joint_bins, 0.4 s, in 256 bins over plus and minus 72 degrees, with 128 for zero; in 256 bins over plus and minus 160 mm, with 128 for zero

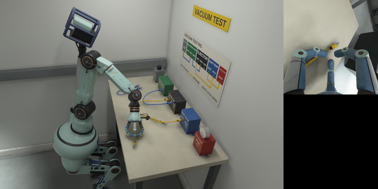R joints 31 -6 125 -48 47 166, 266 -329 33, -15 -65 -74, -92 -18 34, 21, tips 0 -18 133, 16 9 133, -16 10 132. Torso joints 58. Base. Camera 75 -1175 911, 22 81 -55, 97 -25 2

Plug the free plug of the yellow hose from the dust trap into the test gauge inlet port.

132 130 128 127 124 127 37 128 128 128 128 128 128 128 128 128 128 128 128 128
